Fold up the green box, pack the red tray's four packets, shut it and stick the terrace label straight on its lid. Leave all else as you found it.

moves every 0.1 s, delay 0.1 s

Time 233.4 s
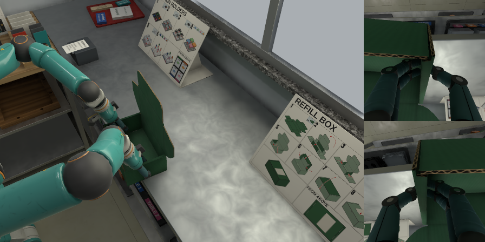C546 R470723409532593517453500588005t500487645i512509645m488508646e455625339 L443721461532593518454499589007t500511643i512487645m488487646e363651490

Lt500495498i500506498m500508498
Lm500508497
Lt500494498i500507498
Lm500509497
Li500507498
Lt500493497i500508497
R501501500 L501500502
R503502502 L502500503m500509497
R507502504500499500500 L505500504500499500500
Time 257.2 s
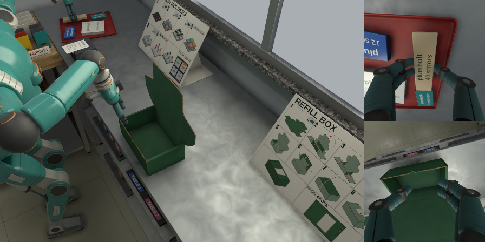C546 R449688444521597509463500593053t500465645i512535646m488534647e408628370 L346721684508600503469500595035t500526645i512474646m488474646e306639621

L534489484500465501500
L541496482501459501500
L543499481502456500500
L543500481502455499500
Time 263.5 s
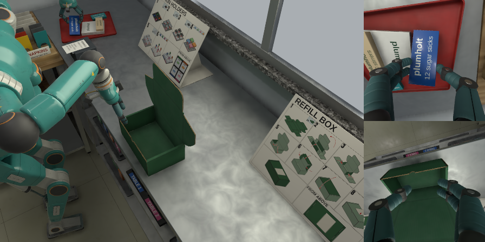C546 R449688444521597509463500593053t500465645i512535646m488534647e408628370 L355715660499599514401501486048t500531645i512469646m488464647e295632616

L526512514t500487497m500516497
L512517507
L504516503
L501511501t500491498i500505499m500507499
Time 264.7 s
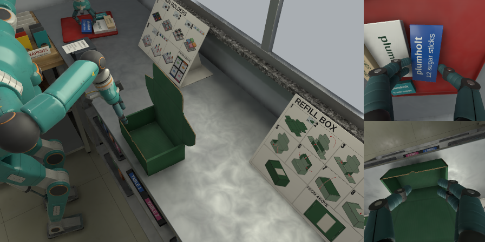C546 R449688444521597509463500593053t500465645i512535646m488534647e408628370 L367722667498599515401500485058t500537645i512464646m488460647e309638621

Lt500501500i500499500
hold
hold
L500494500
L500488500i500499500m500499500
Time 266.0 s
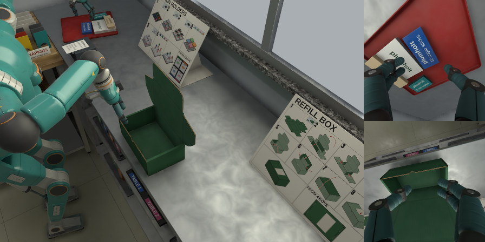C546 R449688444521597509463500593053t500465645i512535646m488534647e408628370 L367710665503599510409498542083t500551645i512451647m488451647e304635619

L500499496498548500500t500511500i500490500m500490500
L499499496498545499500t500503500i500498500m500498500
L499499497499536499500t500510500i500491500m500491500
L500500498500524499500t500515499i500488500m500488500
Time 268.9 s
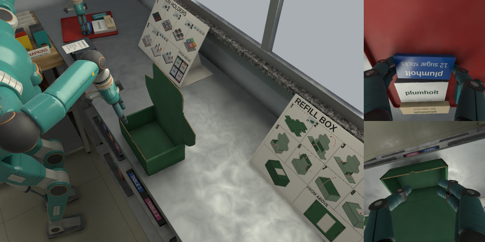C546 R449688444521597509463500593053t500465645i512535646m488534647e408628370 L367727663509600502479500598112t500564647i512435647m488436648e307638621

hold
Li500511502m500510501
hold
L500498500
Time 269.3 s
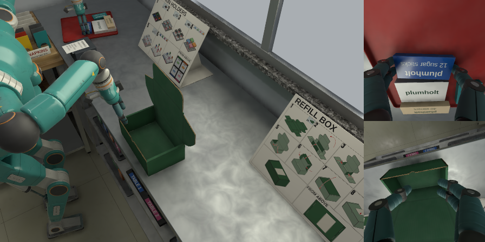C546 R449688444521597509463500593053t500465645i512535646m488534647e408628370 L367727663509600501479501598110t500563647i512436647m488436647e307638621

L500493500
L503486501
L507480502501499499500
L515480503501498499500
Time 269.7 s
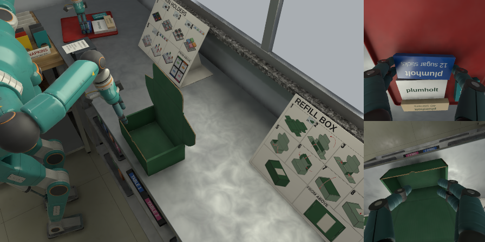C546 R449688444521597509463500593053t500465645i512535646m488534647e408628370 L367724663509600502479500598110t500563646i512436647m488437647e306637620

L526485505500497498500
L532493506500496498500
L531499505500496498500
L523505504501497499500
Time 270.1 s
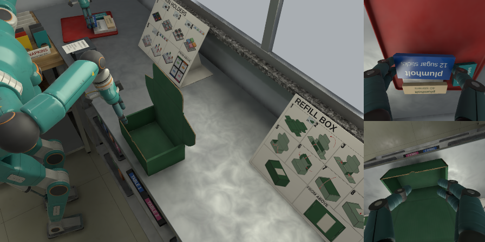C546 R449688444521597509463500593053t500465645i512535646m488534647e408628370 L377718665512599503475500597110t500563646i512436647m488437647e311639622

L512509503501498499500
L505511501
L501509500
L500506500t500494501i500505501m500505501
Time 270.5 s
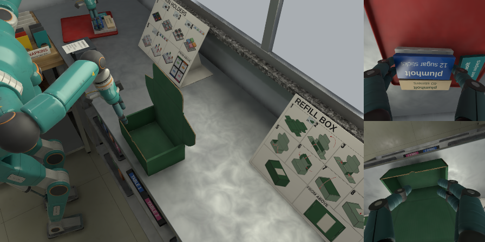C546 R449688444521597509463500593053t500465645i512535646m488534647e408628370 L383721666513599504472500596110t500563646i512436647m488437647e316642623

Lt500501500i500500501m500500501
Lt500501500i500498500m500498500
Lt500502500i500497500m500497500
Lt500503500i500497500m500497500
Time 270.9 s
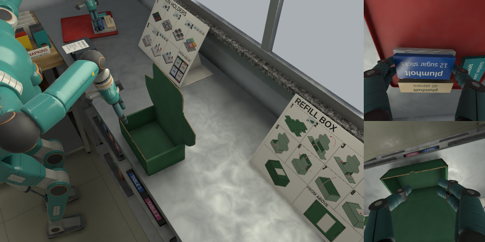C546 R449688444521597509463500593053t500465645i512535646m488534647e408628370 L383722666513599504472500596113t500565646i512434647m488435647e317643623

Lt500503500i500497500m500497500
Lt500504500i500499500
Lt500503500i500499500m500499500
Lm500499500
Li500499499
Lt500501499
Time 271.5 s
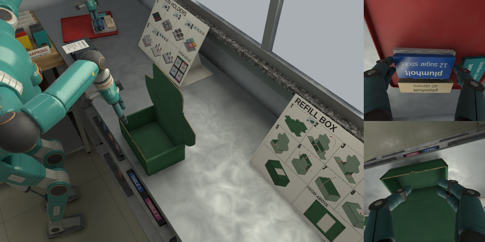C546 R449688444521597509463500593053t500465645i512535646m488534647e408628370 L383722666513599504472500596123t500570646i512431647m488430647e317643623

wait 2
L500494500
L500487501t500499500i500501500
L500479503t500495501i500504501m500502500
L499475508500499499500t500496500i500504500
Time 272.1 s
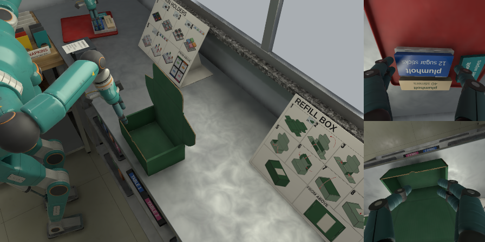C546 R449688444521597509463500593053t500465645i512535646m488534647e408628370 L383720666513599504472500596124t500571645i512430646m488430647e316642623

L496479523501496497500t500489500i500511500m500510499
L493486539502494495500t500490500i500511500m500510500
L491494550503493494500t500491500i500511500m500510500e516508502
L491497553503493493500t500494500i500511500m500511500e524513503
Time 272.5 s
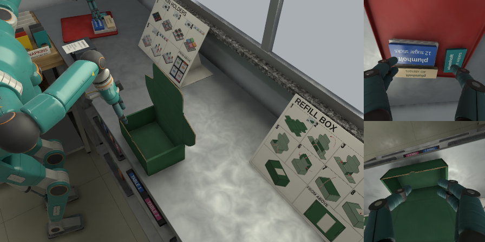C546 R449688444521597509463499593053t500465645i512535646m488534647e408628370 L382711676517598506467500594104t500561646i512440647m488439647e317642623

L493498545503494494500t500495500i500511500m500511500e526515502
L495499533502495495500t500495500i500511500m500511500
L498500518t500494500i500512500m500511500
Lt500492500i500505500m500511500
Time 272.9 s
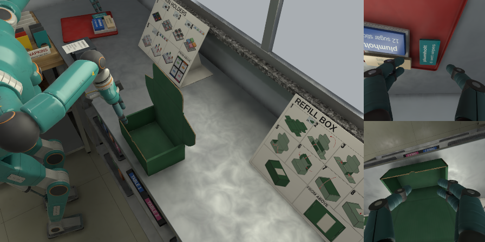C546 R449688444521597509463500593053t500465645i512535646m488534647e408628370 L379710694525596510459501591085t500554646i512453647m488451647e328648623

Lt500492500i500505500m500504500
Lt500491500i500503500m500505500
L499500500t500491500
Lt500501500i500503500m500504500
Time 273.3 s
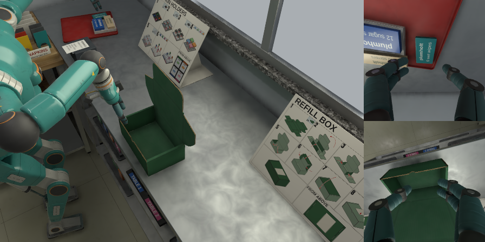C546 R449688444521597509463500593053t500465645i512535646m488534647e408628370 L379710696526596511458501591068t500545646i512460647m488459647e330649623

Lt500499500i500501500m500501500
L500502500t500497499i500502499m500502499
L499506500t500500499i500501500m500500499
L498512499t500499500i500502500m500502500
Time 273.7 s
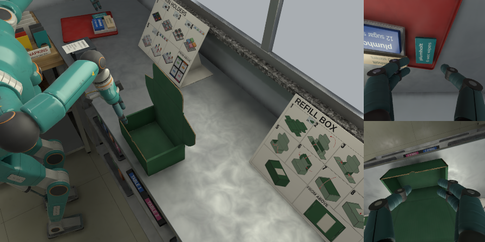C546 R449688444521597509463500593053t500465645i512535646m488534647e408628370 L379710696525596511458501591062t500542646i512462647m488463647e329649623

L497519499500500501500t500498500i500499500m500499500
L497522498i500499500
L498519498500501501500i500499500
L497512499
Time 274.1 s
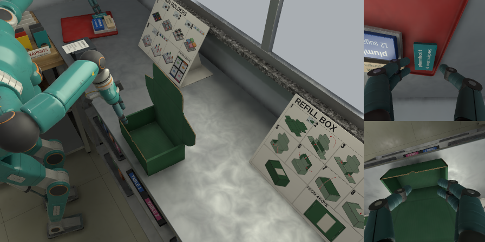C546 R449688444521597509463500593053t500465645i512535646m488534647e408628370 L378718695524596511458500591060t500539645i512463647m488463647e328652624

L499506500
hold
hold
hold
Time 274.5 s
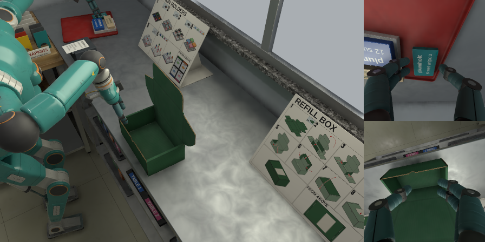C546 R449688444521597509463500593053t500465645i512535646m488534647e408628370 L377721695524596511459500591059t500539645i512463647m488462646e328653624

L500501500
L500503500
L500507500
L500509500
L500511500500501500500
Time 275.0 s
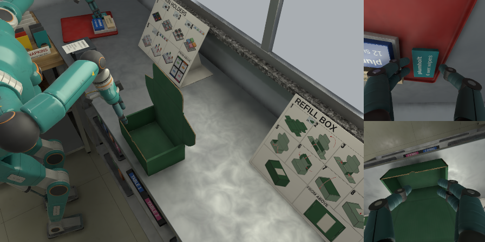C546 R449688444521597509463500593053t500465645i512535646m488534647e408628370 L377723695524596511459500591059t500539645i512463647m488462646e328654624

L500510500
L500508500
L500505501t500496500i500504500m500504500
L500504501t500495500i500505500m500505500
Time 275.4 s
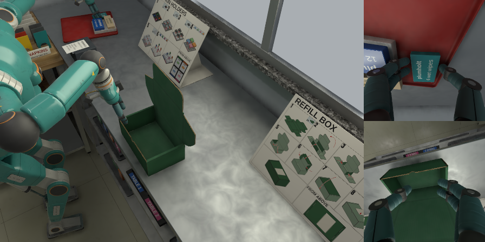C546 R449688444521597509463499593053t500465645i512535646m488534647e408628370 L377726695524596511459500591059t500539645i512462646m488462646e329656624

L499504502t500495500
Lt500495500m500505500
Lt500501500m500500501
Lt500501500m500500501
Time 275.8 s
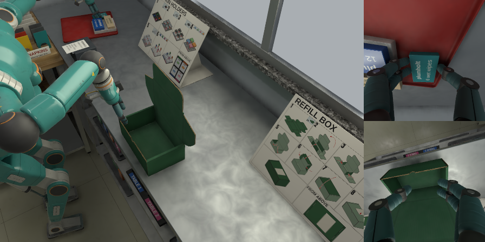C546 R449688444521597509463499593053t500465645i512535646m488534647e408628370 L377726695525596510459501591054t500535645i512463646m488465647e330657623

Lt500497499i500502500m500503499
L499503501t500491499i500506500m500507499
L499498502t500486497i500510499m500511497
L499492501t500486497i500511499m500511498
L501480499i500510499m500513498
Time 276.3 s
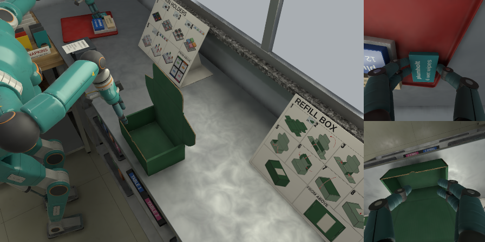C546 R449688444521597509463500593053t500465645i512535646m488534647e408628370 L377726696524596510459500591050t500532645i512465646m488467646e330657623

L502472494500501500500t500487497i500512498m500510498
L505474483500502500500i500513498m500507499
L508483472500504500500t500487497
L510491463500505500500
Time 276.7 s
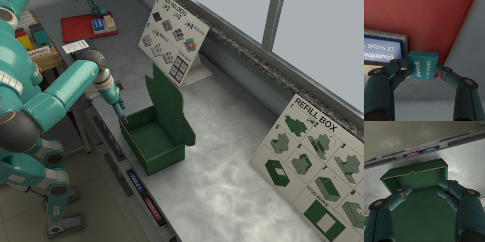C546 R449688444521597509463500593053t500465645i512535646m488534647e408628370 L378716691524596510461500592047t500531645i512464647m488470646e324649624

L511496458500505500500
L511499457499505500500
L511501460499505500500
L508506470499504500500
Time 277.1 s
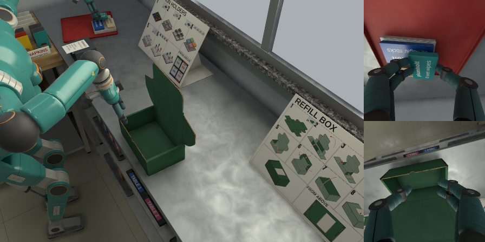C546 R449688444521597509463500593053t500465645i512535646m488534647e408628370 L383714673525596509468500595047t500531645i512464647m488470646e313641622

L505509481499503499500
L502510492
L501508498t500491498i500510498m500505499
Lt500497500i500503500m500502500
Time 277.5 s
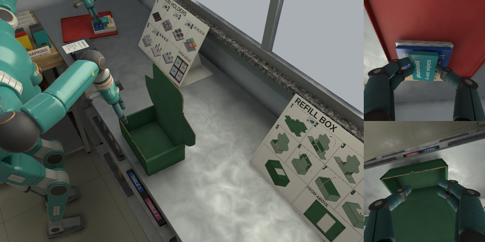C546 R449688444521597509463500593053t500465645i512535646m488534647e408628370 L384717666526596507471500596047t500531645i512464647m488470646e310639621

L500504500500500501500t500501500i500499500m500499500
Lt500502500i500498500m500497501
Lt500503500i500496500m500496501
Lt500504500i500496500m500494501
Lt500507500i500494500m500489501
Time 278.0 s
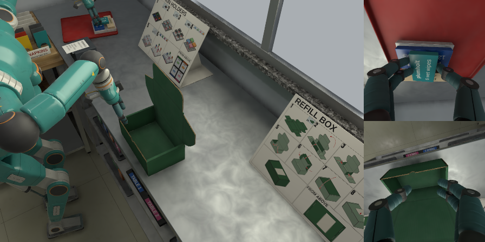C546 R449688444521597509463499593053t500465645i512535646m488534647e408628370 L384717666526596507471500596051t500534645i512462647m488470645e310640622

Li500498500m500488501
Lm500488501
Li500502499
Li500503500m500500501
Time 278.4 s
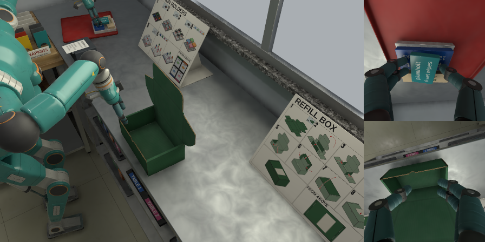C546 R449688444521597509463500593053t500465645i512535646m488534647e408628370 L384718666526596507471501596065t500540645i512458647m488458647e310640622

Lm500503500
Li500503500m500504500
hold
hold
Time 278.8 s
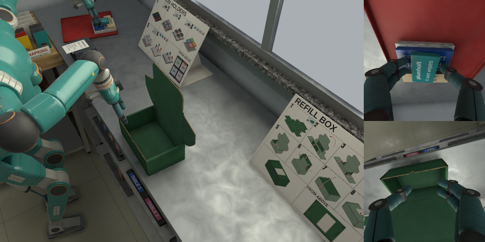C546 R449688444521597509463500593053t500465645i512535646m488534647e408628370 L384718666525596507471500596065t500540645i512459646m488459647e310640622

L500495500
L501489500t500505501i500498501m500497500
L505483501499500502500t500513501i500487501m500488500
L509482503498500505500t500504500i500496500m500497500
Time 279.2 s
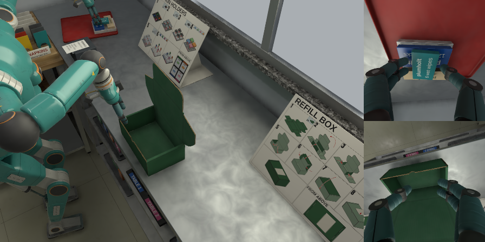C546 R449688444521597509463500593053t500465645i512535646m488534647e408628370 L385715666525597507471500596067t500543646i512459647m488458647e310639621

L513489504498500508500t500508500i500490500m500491500
L514496504498500508500t500513499i500486499m500487499
L509499503499500505500t500523500i500479500m500479500
L503500501t500524499i500478499m500478499
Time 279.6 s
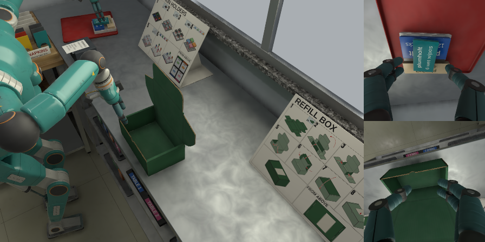C546 R449688444521597509463500593053t500465645i512535646m488534647e408628370 L390711668515599504472501596094t500556646i512445647m488445647e319643623

Lt500515499
Lt500508499i500489498m500490498
L500500500t500505498
Lt500504498
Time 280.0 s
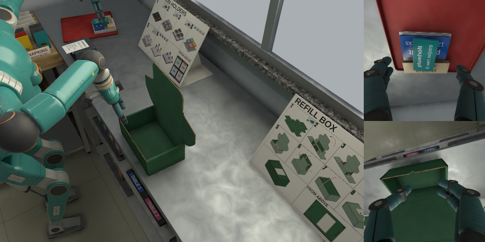C546 R449688444521597509463500593053t500465645i512535646m488534647e408628370 L390711668515599504472500596126t500576645i512425646m488426646e320643623

Lt500502499
L500504500m500499500
L500510501t500499500
L500519501500499500500t500499500
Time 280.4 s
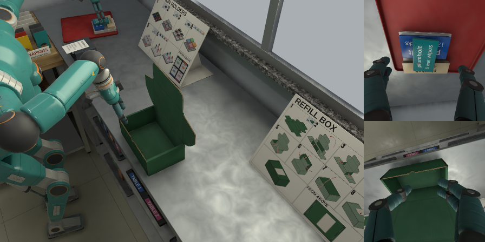C546 R449688444521597509463500593053t500465645i512535646m488534647e408628370 L390712668515599504471500596126t500579644i512423645m488423645e320643623

L501527502
L500529502500499500500
L500526501
L500520500
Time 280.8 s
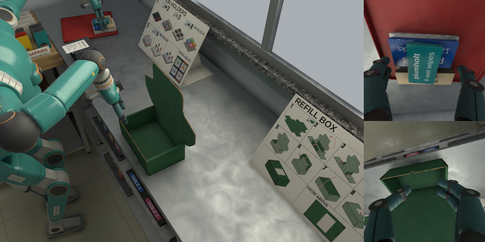C546 R449688444521597509463500593053t500465645i512535646m488534647e408628370 L390723669514599504470500595126t500578644i512423645m488423645e322647623

L500513500
L500506500t500490502i500509502m500509502
Lt500492503i500502501m500502501
L499500500t500491504i500508503m500507503
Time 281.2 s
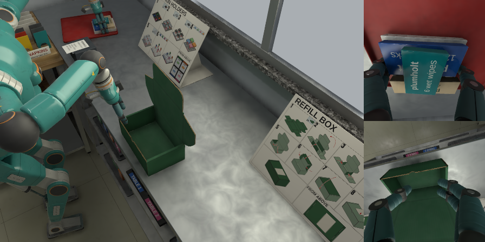C546 R449688444521597509463499593053t500465645i512535646m488534647e408628370 L390727668515599504470500595126t500573645i512425645m488427646e323650624

Lt500486505i500514505m500512504
Lt500480504i500519505m500517504
hold
L500502500
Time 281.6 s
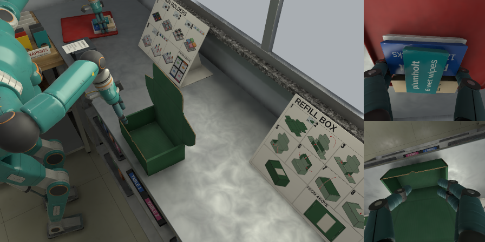C546 R449688444521597509463499593053t500465645i512535646m488534647e408628370 L390727668515599504470500595121t500567648i512429647m488430648e323649624

Lm500514504
hold
L500500500m500514503
L500497500
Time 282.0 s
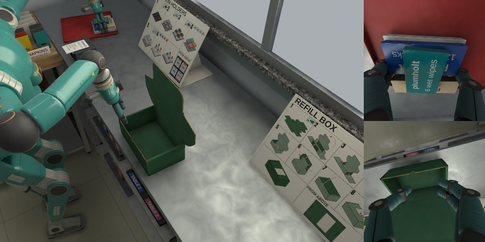C546 R449688444521597509463499593053t500465645i512535646m488534647e408628370 L390727668515599504470501595119t500567647i512430647m488431648e323649624

L500494501
L501486500
L501478499
L501469498
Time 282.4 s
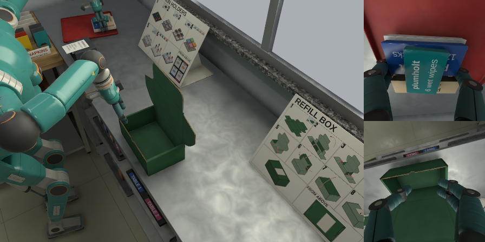C546 R449688444521597509463500593053t500465645i512535646m488534647e408628370 L390723668515599504470500595119t500567647i512431647m488432648e322648624

L502462497
L503458495i500512503
L503459492
L506465484
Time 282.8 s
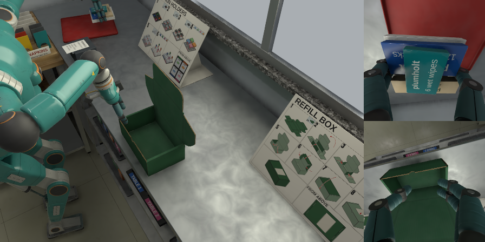C546 R449688444521597509463500593053t500465645i512535646m488534647e408628370 L391707667515599505470500595119t500567647i512431647m488432648e320643623

L509475472e494486497
L513484460
L515490452
L515493448
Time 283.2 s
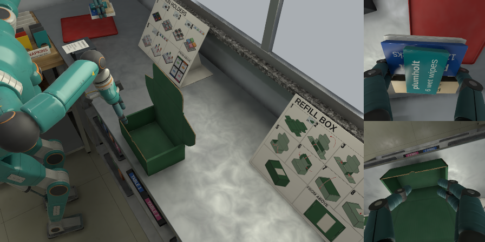C546 R449688444521597509463500593053t500465645i512535646m488534647e408628370 L395697653515599505470499595119t500567647i512431647m488432648e317638622

L516494447499500500500
L516494447
L516494447
L516494447
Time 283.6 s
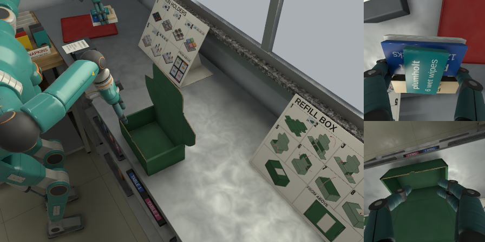C546 R449688444521597509463500593053t500465645i512535646m488534647e408628370 L401695631514599505470500595119t500567647i512431647m488432648e318637622

L517494447
L516494448
L515494450e523500499
L513495457e523499498
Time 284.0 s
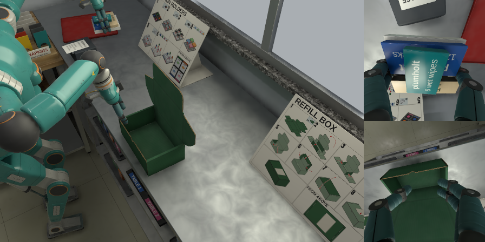C546 R449688444521597509463500593053t500465645i512535646m488534647e408628370 L408692608514599505470500595119t500567647i512431647m488432648e325638622

L510496468
L506498481
L502499492
Lt500483503i500511503
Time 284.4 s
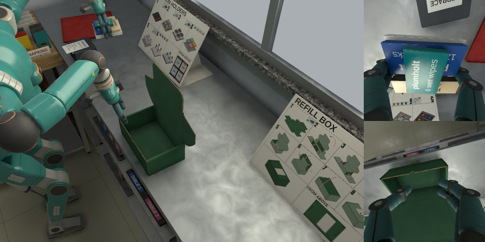C546 R449688444521597509463500593053t500465645i512535646m488534647e408628370 L412691596514599505470500595119t500567647i512431647m488432648e333638621

hold
hold
hold
B500499500
B499497501
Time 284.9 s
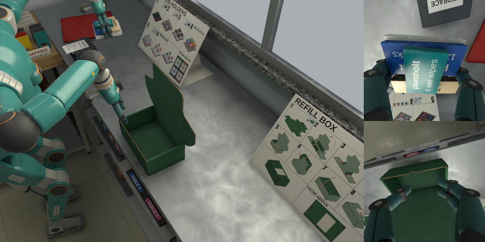C546 R449688444521597509463500593053t500465645i512535646m488534647e408628370 L411691596514599504470500595119t500567647i512431647m488431647e333639621

B499495501
B499494501
B498493501
B498492502
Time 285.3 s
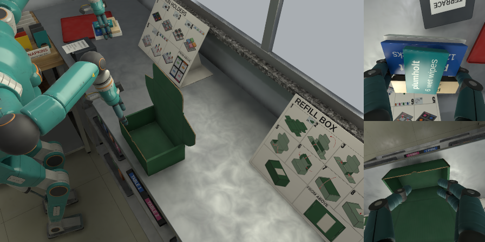C546 R449688442521597509463500593053t500465645i512535646m488534647e409628369 L411691594514599504470500595119t500567647i512431647m488431647e333639619

B498491502
B498490503
B497490503
B497490502
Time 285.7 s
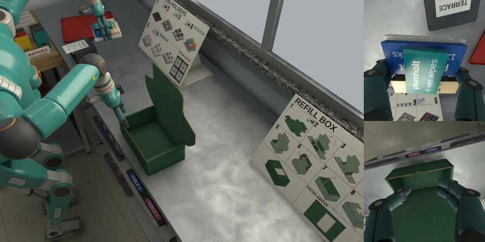C546 R450688439521597509462500593053t500465645i512535646m488534647e410628365 L411691591514599505469500595119t500567647i512431647m488431647e333639616

L500499500 B498490502
B498490502
B498491502
B498492502
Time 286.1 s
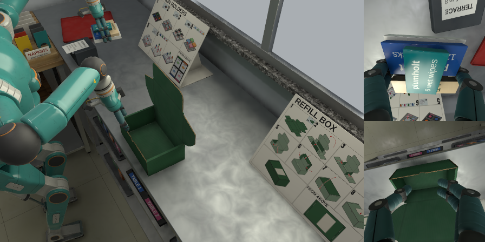C546 R451688436521597509462500592053t500465645i512535646m488534647e411628362 L411691587514599505469500595119t500567647i512431647m488431647e333639611

B498493502
Li500510502m500514503 B498494501
B499495501
B499496501
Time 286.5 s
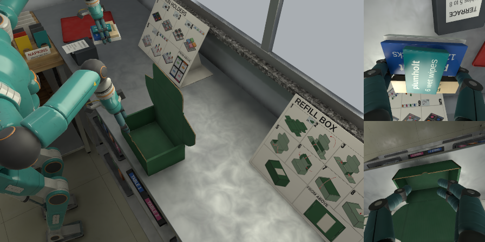C546 R452688433521597509461500592053t500465645i512535646m488534647e412628359 L411691584514599505468500595119t500567647i512431647m488431647e333639608

hold
hold
B500499500
B500497501
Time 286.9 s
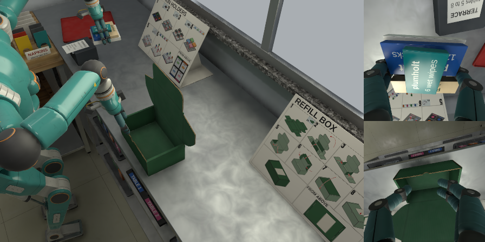C546 R452688433521597509461500592053t500465645i512535646m488534647e413628358 L411691584514599505468500595118t500566647i512431647m488431647e333639607

B499495501
B498494501
B498493501
B498492502
